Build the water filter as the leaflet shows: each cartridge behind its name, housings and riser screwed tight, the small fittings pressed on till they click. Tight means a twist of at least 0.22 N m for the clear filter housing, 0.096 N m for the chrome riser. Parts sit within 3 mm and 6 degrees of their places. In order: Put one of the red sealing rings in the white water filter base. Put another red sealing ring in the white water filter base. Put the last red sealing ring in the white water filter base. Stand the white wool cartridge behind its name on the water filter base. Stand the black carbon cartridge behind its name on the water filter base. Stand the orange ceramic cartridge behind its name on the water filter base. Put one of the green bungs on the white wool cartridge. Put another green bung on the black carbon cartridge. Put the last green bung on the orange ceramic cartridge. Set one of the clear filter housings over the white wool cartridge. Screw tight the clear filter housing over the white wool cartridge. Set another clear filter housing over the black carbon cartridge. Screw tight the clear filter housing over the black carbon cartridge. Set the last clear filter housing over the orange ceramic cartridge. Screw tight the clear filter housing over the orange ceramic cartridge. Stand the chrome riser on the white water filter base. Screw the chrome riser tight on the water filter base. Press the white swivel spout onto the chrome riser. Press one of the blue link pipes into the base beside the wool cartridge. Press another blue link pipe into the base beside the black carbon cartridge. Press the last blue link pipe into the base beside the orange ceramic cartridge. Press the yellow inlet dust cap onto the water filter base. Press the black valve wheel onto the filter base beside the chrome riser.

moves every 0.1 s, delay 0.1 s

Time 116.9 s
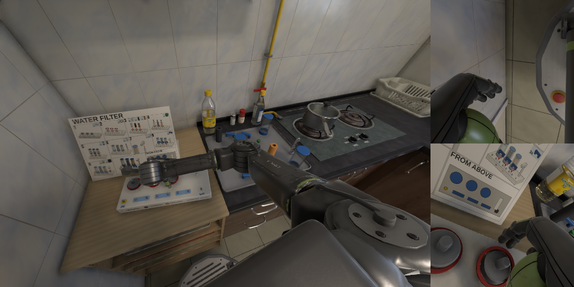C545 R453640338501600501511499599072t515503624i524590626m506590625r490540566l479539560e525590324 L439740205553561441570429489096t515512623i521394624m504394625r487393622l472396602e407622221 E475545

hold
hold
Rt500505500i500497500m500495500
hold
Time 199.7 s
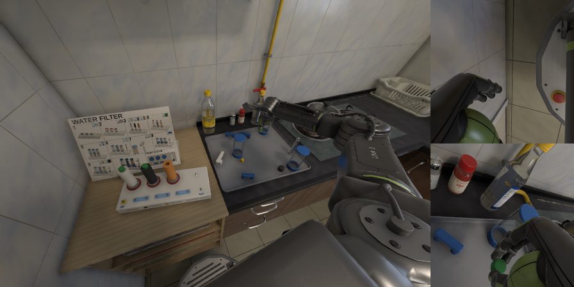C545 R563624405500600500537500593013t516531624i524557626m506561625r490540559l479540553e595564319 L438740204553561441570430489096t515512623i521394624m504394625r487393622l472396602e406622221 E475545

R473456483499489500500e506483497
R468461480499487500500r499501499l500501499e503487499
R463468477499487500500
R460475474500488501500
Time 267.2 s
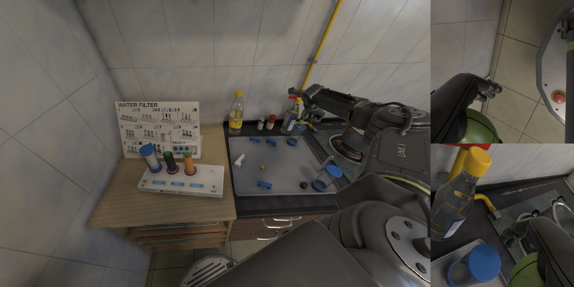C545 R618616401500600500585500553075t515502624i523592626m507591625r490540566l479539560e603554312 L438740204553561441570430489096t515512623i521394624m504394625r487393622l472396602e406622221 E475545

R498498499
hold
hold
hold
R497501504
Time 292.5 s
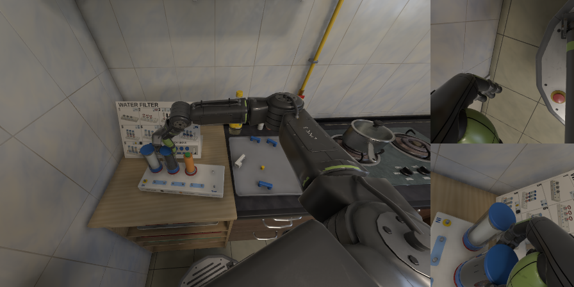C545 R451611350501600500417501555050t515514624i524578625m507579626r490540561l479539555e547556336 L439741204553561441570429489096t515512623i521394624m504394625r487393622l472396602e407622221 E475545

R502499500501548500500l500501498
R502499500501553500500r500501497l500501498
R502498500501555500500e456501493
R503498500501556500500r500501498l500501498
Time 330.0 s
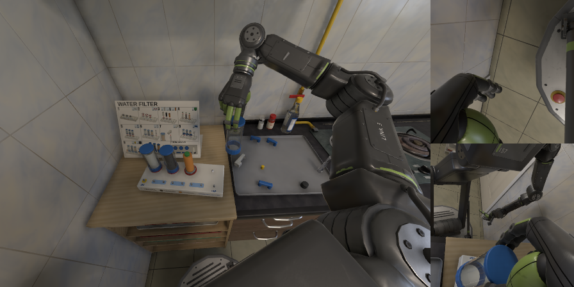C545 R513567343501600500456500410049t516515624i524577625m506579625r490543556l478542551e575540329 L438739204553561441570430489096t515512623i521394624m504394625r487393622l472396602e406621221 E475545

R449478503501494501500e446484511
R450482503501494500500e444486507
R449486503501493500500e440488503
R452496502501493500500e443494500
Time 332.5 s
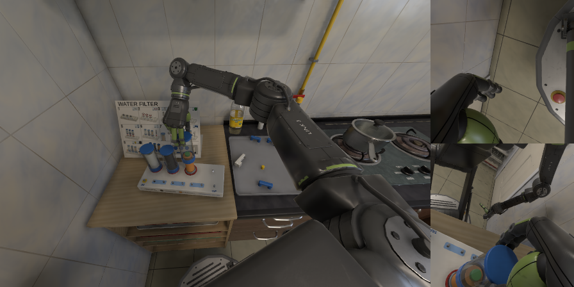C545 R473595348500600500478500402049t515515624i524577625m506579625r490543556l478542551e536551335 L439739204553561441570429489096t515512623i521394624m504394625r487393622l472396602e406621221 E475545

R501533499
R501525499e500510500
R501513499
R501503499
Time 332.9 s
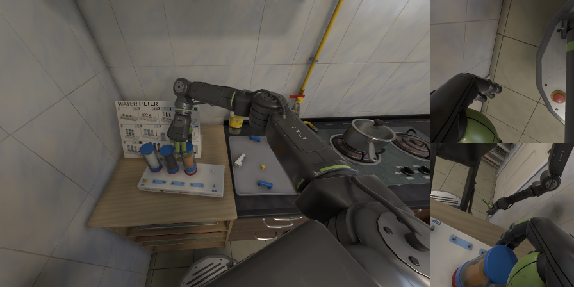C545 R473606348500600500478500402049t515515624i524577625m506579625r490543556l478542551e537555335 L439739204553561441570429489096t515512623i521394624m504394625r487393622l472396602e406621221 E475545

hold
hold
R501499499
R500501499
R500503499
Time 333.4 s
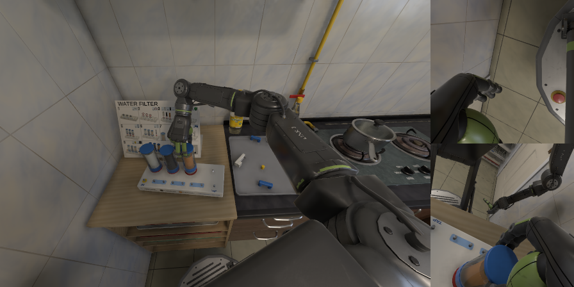C545 R472607348500600500478500402049t515515624i524577625m506579625r490543556l478542551e537556335 L439739204553561441570429489096t515512623i521394624m504394625r487393622l472396602e406621221 E475545

R500503499
R501503499
R501504499
R501504499
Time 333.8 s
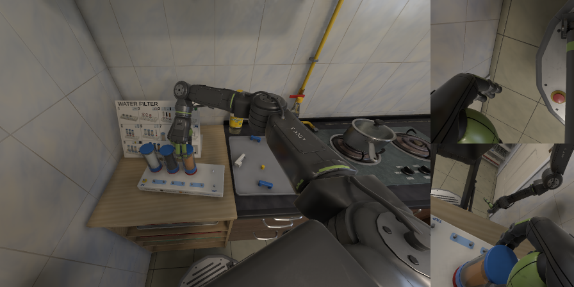C545 R472609348500600500478500403049t515515624i524577625m506579625r490543556l478542551e536557335 L439739204553561441570429489096t515512623i521394624m504394625r487393622l472396602e406621221 E475545

R501503499
R500504498
R501499499
hold
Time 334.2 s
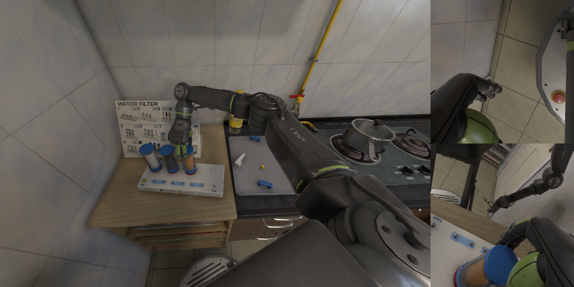C545 R472609348500600500478500403049t515514624i524577625m506578625r490543556l478542551e536557335 L439739204553561441570429489096t515512623i521394624m504394625r487393622l472396602e406621221 E475545

R500499499
hold
hold
hold
R500499498500506500500
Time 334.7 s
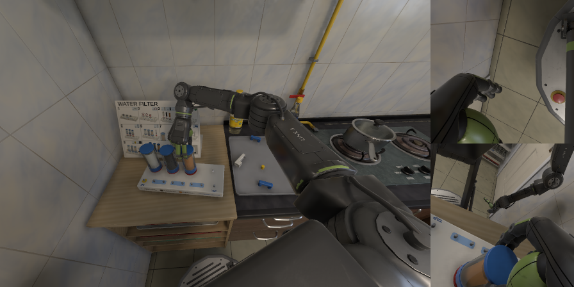C545 R472609348500600500478500403049t515514624i524577625m506578625r490543556l478542551e536557335 L439739204553561441570429489096t515512623i521394624m504394625r487393622l472396602e406621221 E475545

R500499498500514500500t500519497i499493499m500490497
R500500499500524500500t500518497
R500500499501533500500t500517498i499494500m500491498
R500500499501542501500t500516498e542498501
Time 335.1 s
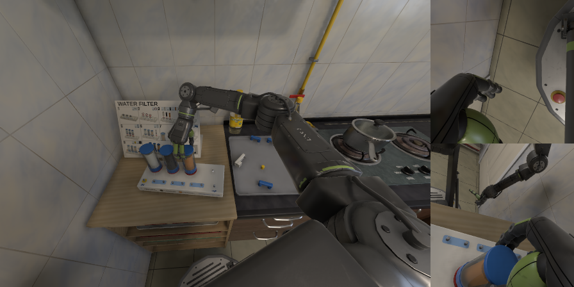C545 R472609348500600500453500412049t515514624i524577625m506578625r490543556l478542551e542558335 L439739204553561441570429489096t515512623i521394624m504394625r487393622l472396602e406621221 E475545

R500501500501548501500i500495499
R501501501500551501500t501515498m500492498e544489496
R501501501500551501500e537480494
R502500501501545501500
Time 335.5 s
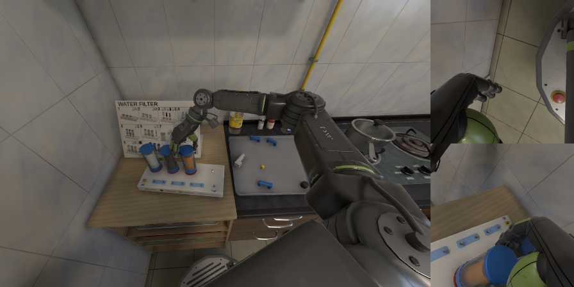C545 R471609348500600500404500472049t515514624i525577625m507579625r490543556l478542551e563553334 L439739205553561441570429489096t515512623i521394624m504394625r487393622l472396602e406621221 E475545

R502500501501538501500
R502500501500535501500
R502500501500534500500
R502501500500534499500e500499500
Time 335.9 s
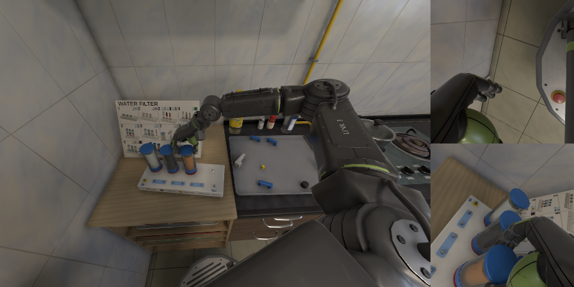C545 R471609348499600500403499525049t516515624i525578625m507580625r490543556l478542551e568545333 L439739205553561441570429489096t515512623i521394624m504394625r487393622l472396602e406621221 E475545

R502501500501534499500e498511502
R502501501501538500500
R502500501501543500500
R502500501500547500500
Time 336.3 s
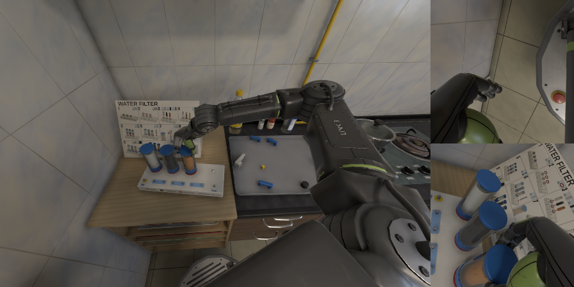C545 R471609348499600500431499572049t516515624i525578625m507580625r490543556l478542551e564548334 L439739205553561441570429489096t515512623i521394624m504394625r487393622l472396602e406621221 E475545

R502500501501550500500e462502506
R502500500501552499500 Le500500500
R502500500501553500500e450500501
R503499500501553500500
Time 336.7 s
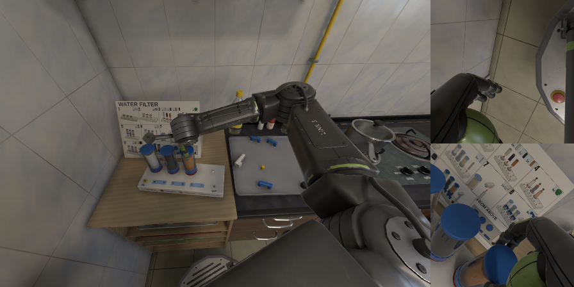C545 R471609348499600500489500599049t517515624i525578625m507579625r490543556l478542551e552549336 L439739205553561441570429489096t515512623i521394624m504394625r487393622l472396602e406621221 E475545

R503499500501552500500e453494495
R503499500501546500500e458482492
R503498500501536500500e468477491
R503498500501523500500e478482492
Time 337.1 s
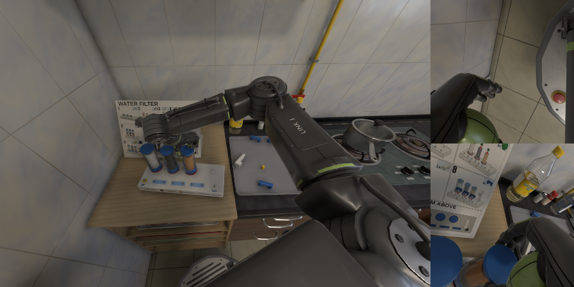C545 R472610348499600500561500579049t517514624i525578625m507579625r490543556l478542551e530543333 L439739204553561441570429489096t515512623i521394624m504394625r487393622l472396602e406621221 E475545

hold
R503498499500502500500
hold
R502499499500500500500
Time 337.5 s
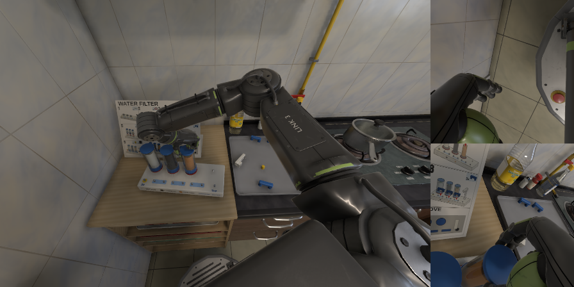C545 R472610348499600500568500573049t517514624i525577625m507578625r490543556l478542551e528541332 L439739204553561441570429489096t515512623i521394624m504394625r487393622l472396602e406621221 E475545

Rt498514498i498495500
hold
hold
hold
R502499499499493499500t499508499i500497499m500496499
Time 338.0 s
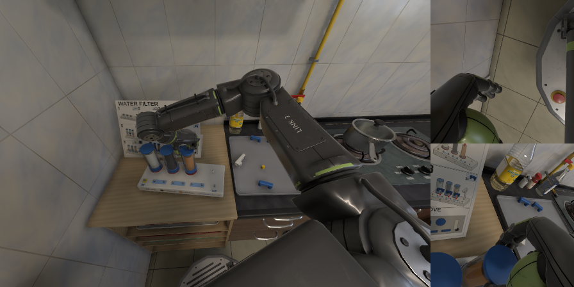C545 R472610348499600501569500573050t517514624i524577626m507578625r490543556l478542551e527541332 L439739204553561441570429489096t515512623i521394624m504394625r487393622l472396602e406621221 E475545

R503499499499486499500t500501500i500499500m500499500
R503499499499474499500t500498500i500502500m500502500
R502499500499463499500t499496500i500504500m500504500
R502499500499453500500t499497500i500504500m500505500e536490504
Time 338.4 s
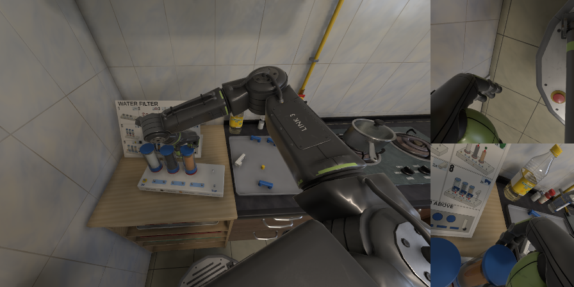C545 R472610349501600500540500592055t518510624i524580626m507581625r490543556l478542551e534539333 L439739204553561441570429489096t515512623i521394624m504394625r487393622l472396602e406621221 E475545

R501499500499447500500i500503500m500503500
R501499499499445500500
R500500498499445501500t499500500i500502500r500499501l500499501e550501500
R500499498499446501500r500499502l500500503
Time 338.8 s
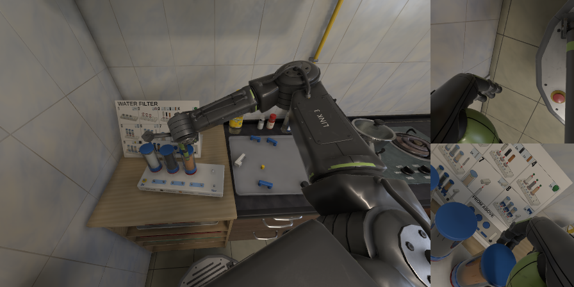C545 R472610349502600499474501597059t517509624i524582626m507583625r490543556l478542551e548538334 L439739204553561441570429489096t515512623i521394624m504394625r487393622l472396602e406621221 E475545

R500498498499449501500t498501500r500498506l500499504e538501496
R501498498499455501500r500499504l501498506e525495495
R501498499500462501500r500497504l501498504
R500497499500466501500r500498503l500500502
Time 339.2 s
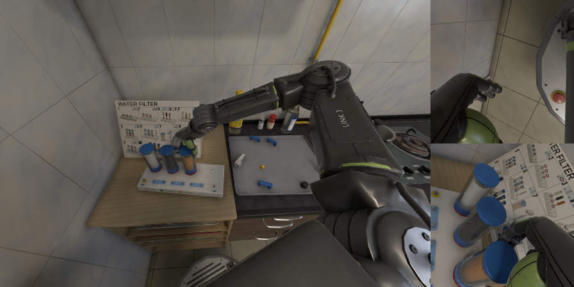C545 R472610348502600500415502552060t515510624i524584626m507583625r490540561l478540557e564537332 L439739204553561441570429489096t515512623i521394624m504394625r487393622l472396602e406621221 E475545

R500498499500468501500r500499503l500500501
R499498499500469501500e507518502
R500499499499469501500
R501500499499468501500r500501501l501499501
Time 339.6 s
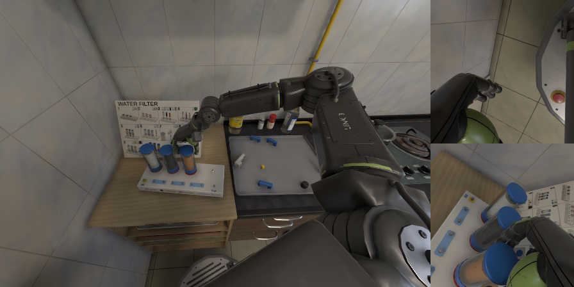C545 R472609348501600500401501514060t515510624i524584626m507584625r490539564l478540558e566540332 L439739204553561441570429489096t515512623i521394624m504394625r487393622l472396602e406621221 E475545

R500499498499465501500r500501501
R499499498500461500500r500501501
R500499498500456500500
R500499498499451500500r500500501e461514505
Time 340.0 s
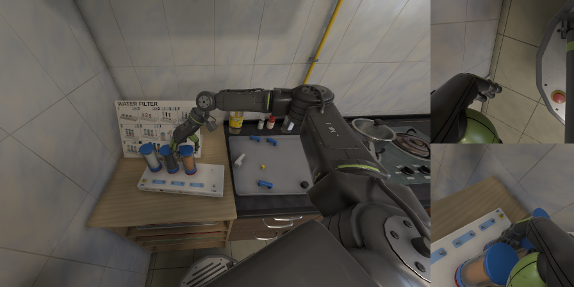C545 R472609348501600500408501461060t515510624i524584626m507584625r490540565l479539559e562551334 L438739204553561441570429489096t515512623i521394624m504394625r487393622l472396602e405621221 E475545

R500498498499447500500
R500498498500446500500
R501499498500449499500e446501496
R501498499501459499500
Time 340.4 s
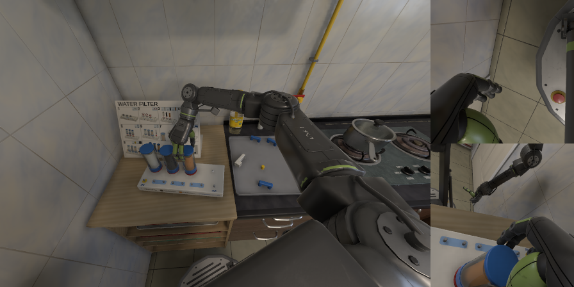C545 R472610348500600499469499405060t515510624i524584626m507584625r490540566l479539559e539556335 L439739204553561441570429489096t515512623i521394624m504394625r487393622l472396602e406621221 E475545

R501498500501471499500
R501498500501486499500
hold
R502499500
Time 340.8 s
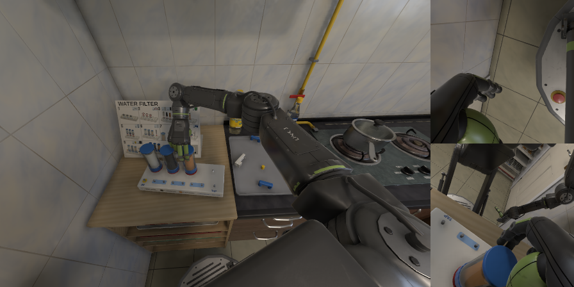C545 R472609348500600500495500400060t515509624i524584626m507584625r490540566l479539559e531556334 L439739204553561441570429489096t515512623i521394624m504394625r487393622l472396602e406621221 E475545

R502499499500500500500
R502499500500501500500t500505500i500495500m500495500
R502499501500503500500
R502500501500508500500t500505500i500495500m500495500
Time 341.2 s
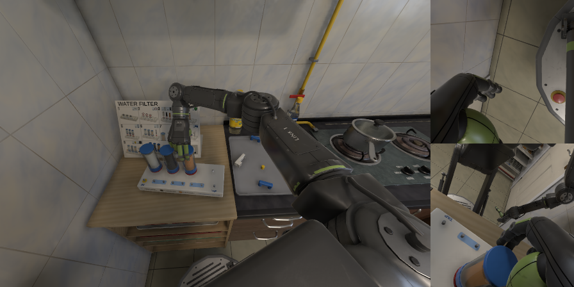C545 R473609348500600500493500400053t515512624i524580626m507580625r490540566l479539559e531556334 L439739204553561441570429489096t515512623i521394624m504394625r487393622l472396602e406621221 E475545

R502500500501516500500t500499500i500495500m499500500
R502500500501525500500i500495500e525497505
R502500500500534501500t500504500i499498500m500498500
R501500501501542501500t501510499i499497499m500495499r500500498l500501498
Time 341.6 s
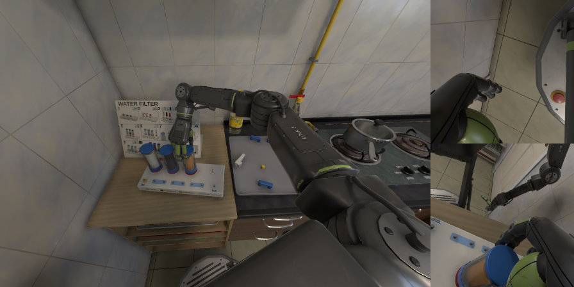C545 R473609348501600500460500408052t515512624i525578626m506581625r490540566l479539559e541555336 L439739204553561441570429489096t515512623i521394624m504394625r487393622l472396602e406621221 E475545

R501500501501547500500t501514499i499494499m500493499r500500497l501500497
R501500501501551501500i499493499m500492499r500500497l501500497e546490498
R501500502501551501500t500510499r500500497l501500498
R501500503501548501500r500500497l500500498e532478494
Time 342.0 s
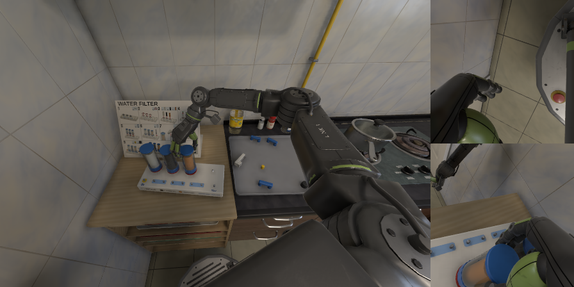C545 R472609348501600500414501449049t516516624i525579625m506581625r490540563l479539556e556553336 L439739205553561441570429489096t515512623i521394624m504394625r487393622l472396602e405621221 E475545

R502500503501542501500r500500497l500500498
R503499503501536501500t498509498r500500497l500500498
R503499504501534501500e504473495
R503499504502532500500t497509499r500501498l500501498e498470495
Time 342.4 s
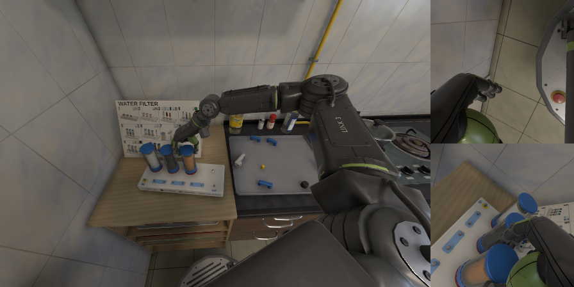C545 R472610348500600499401500512049t517516624i525579625m507581626r491540559l479539554e566541333 L439739205553561441570429489096t515512623i521394624m504394625r487393622l472396602e406621222 E475545

R504499504502530500500e492470495
R504499504501530499500e490476496
R504499504501533499500t496510499r499501499l500501499
R505500504502537499500
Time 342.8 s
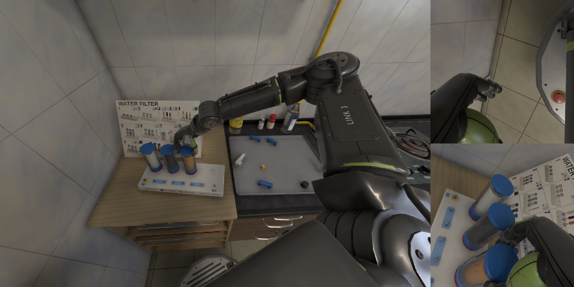C545 R472610348501600499416501554049t517516624i525579625m507581626r490541558l479541552e563532332 L439739205553561441570429489096t515512623i521394624m504394625r487393622l472396602e406621222 E475545

R505499505502540500500
R505499505502546500500t495510498r500501499l500501499e471498503
R505499504502551499500e460496502
R505499504502552499500e454498500
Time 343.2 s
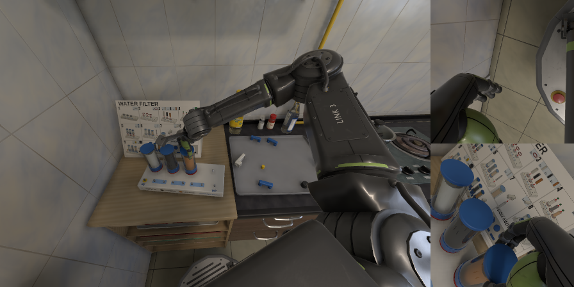C545 R472610348500600499457501590050t517514624i525578625m507579626r490542557l478542551e556532333 L439739205553561441570429489096t515512623i521394624m504394625r487393622l472396602e406621222 E475545

R504499503502552499500e453500498
R505498502502553499500i499495500m500496499r500501499e453503496
R505498502502553499500e457508495
R505498502501552500500e462512495
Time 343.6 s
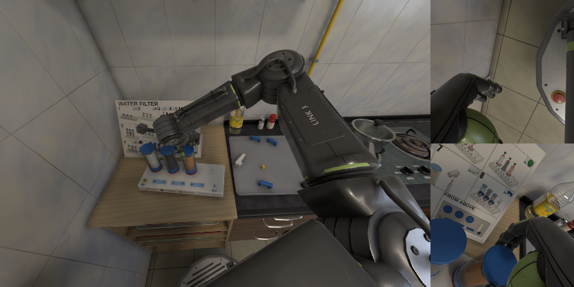C545 R472610349500600500540501592050t514512624i525576626m507577625r490543556l478542551e533533331 L439739205553561441570429489096t515512623i521394624m504394625r487393622l472396602e406621222 E475545

R505498501501551500500e467515495
R505498500501543499500t500515499i499497499m500498499e473513495
R504498500501532499500
R504498500501518499500
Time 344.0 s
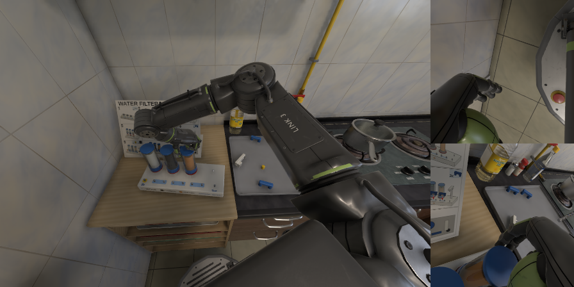C545 R473610349500600500586500551050t513512624i525576625m507578625r490543556l478542551e522538330 L439739204553561441570429489096t515512623i521394624m504394625r487393622l472396602e406621221 E475545

Rt502514499
hold
Rt503515499
R502499500500500500500
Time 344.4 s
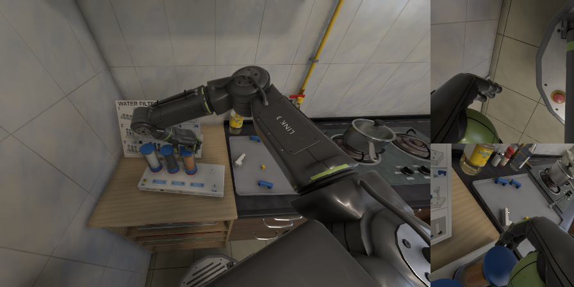C545 R473610349500600500589500546050t514512624i525576625m507577625r490543556l478542551e521539329 L439739204553561441570429489096t515512623i521394624m504394625r487393622l472396602e406621221 E475545

hold
R502499500t502515498
hold
R501499500500500500500
Rt502513499i498495500
R502499500
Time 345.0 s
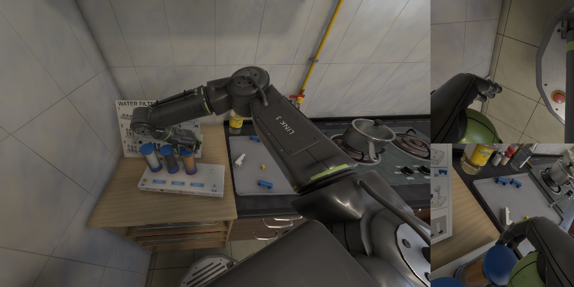C545 R472610348500600499589501546050t514514624i525578625m507579625r490543556l478542551e520539329 L439739205553561441570429489096t515512623i521394624m504394625r487393622l472396602e406621221 E475545

hold
hold
hold
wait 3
R503499500500495500500t501507500i500497500m500498500
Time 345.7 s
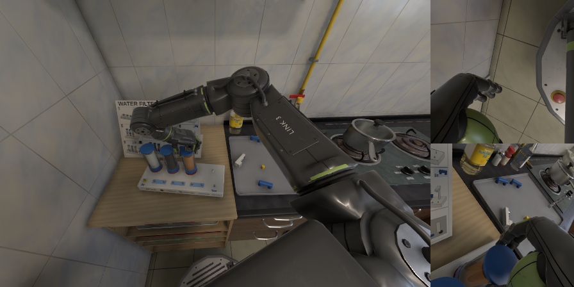C545 R472610349500600500589500546050t514513624i524578626m506579625r490543556l478542551e520539329 L439739205553561441570429489096t515512623i521394624m504394625r487393622l472396602e406621221 E475545

R504498501500488499500t500501500i500499500m500499500
R504498501500476499500t500498500i500502500m500502500
R504499501500465500500t499497500i500505500m500505500
R503499500499456500500i500505500e528486505
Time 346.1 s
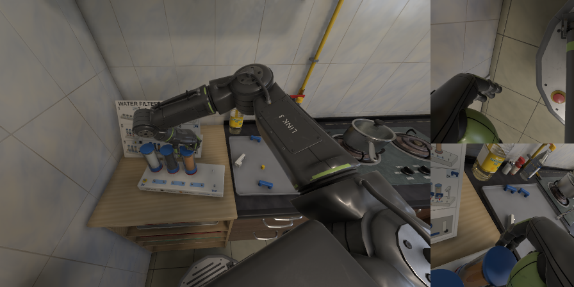C545 R472610349501600500574500567055t516509625i524579626m506580625r490543556l478542551e526537331 L439739204553561441570429489096t515512623i521394624m504394625r487393622l472396602e406621221 E475545

R503499499499449499500
R502499499500447499500
R502500498499447500500e545494504
R501500498499446500500
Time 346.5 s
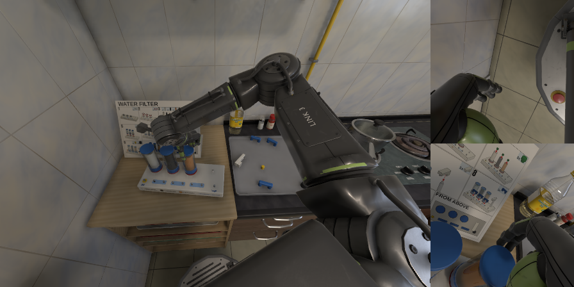C545 R472610349501600500510500599060t515508625i524582626m506583625r490543556l478542551e542532333 L439739205553561441570429489096t515512623i521394624m504394625r487393622l472396602e406621221 E475545

R501499498499446500500i500502500r500500501l500500501e548500500
R502499499499447500500t500501500r500500503l500498504
R502499498499449501500i500501500r500497505l500499503e537500496
R502499499499457501500r500498506l500499504e522494495
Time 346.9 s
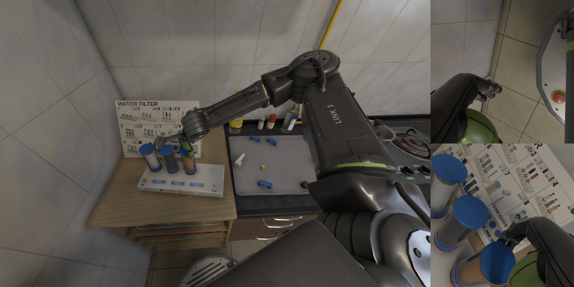C545 R473610348501600500438501578060t514509625i524584626m506583625r490542558l478541553e559532332 L439739204553561441570429489096t515512623i521394624m504394625r487393622l472396602e406621221 E475545

R501497500500466501500r500499503l500500503
R500498499500471501500r500500502
R500499499499473501500i500498500r500500502l500500502e508510501
R500499498499472500500e510527505
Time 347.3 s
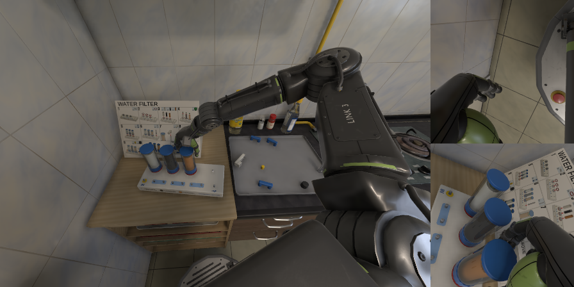C545 R473610348501600500408501538061t514509625i524586626m506583625r490540563l478541556e564532331 L439739204553561441570429489096t515512623i521394624m504394625r487393622l472396602e406621221 E475545

R500499498500471500500i500497499r500500502l501500501e512537506
R501500498500471500500l501499501e506541506
R501500498499468500500e500543505
R501500497499461500500e489545505 Le499501500
